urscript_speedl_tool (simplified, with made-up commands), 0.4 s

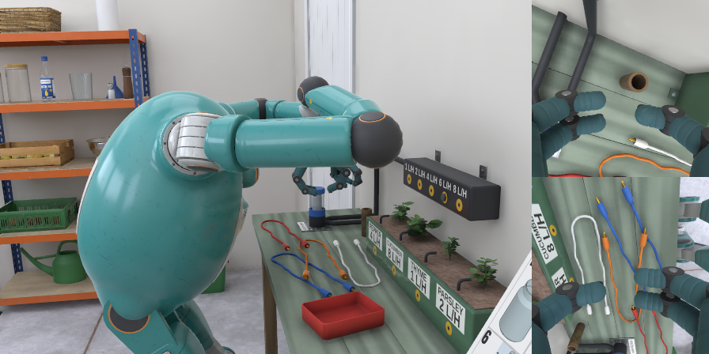R 122 279 1138, 7 100 6, -100 7 -2, 24, tips 0 -21 129, 12 20 131, -12 20 131. L 252 345 1492, 38 93 0, 40 -16 -90, 25, tips 0 21 129, 12 -20 130, -12 -20 130. Base. Camera 497, -1 20 98, 100 3 0

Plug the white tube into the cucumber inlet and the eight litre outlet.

right: speedl(in_tool([-0.203, -0.111, 0.120, 0.63, -0.56, 0.01]), a=5)
right: rq_move(207)
right: set_thumb([0.000, 0.000, 0.000])
right: set_index([0.000, 0.000, 0.000])
right: set_middle([0.000, 0.000, 0.000])
left: speedl(in_tool([-0.004, -0.012, -0.012, 0.04, 0.14, 1.34]), a=5)
left: rq_move(205)
left: set_thumb([0.000, 0.000, 0.000])
left: set_index([0.000, 0.000, 0.000])
left: set_middle([0.000, 0.000, 0.000])
set_base([0.001, 0.000, 0.000])
